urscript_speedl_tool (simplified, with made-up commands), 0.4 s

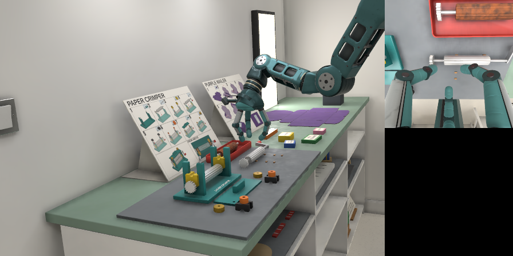R 178 309 1366, -1 100 0, 86 1 51, 55, tips 0 -36 153, 31 18 153, -31 18 152. Base. Camera 1277, -1 19 98, 100 7 0

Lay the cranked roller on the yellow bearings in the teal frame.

speedl(in_tool([0.055, 0.097, 0.035, 0.00, -0.01, 0.00]), a=5)
rq_move(160)
set_thumb([0.000, 0.000, 0.000])
set_index([0.000, 0.000, 0.000])
set_middle([0.000, 0.000, 0.000])
set_base([0.000, 0.000, 0.000])
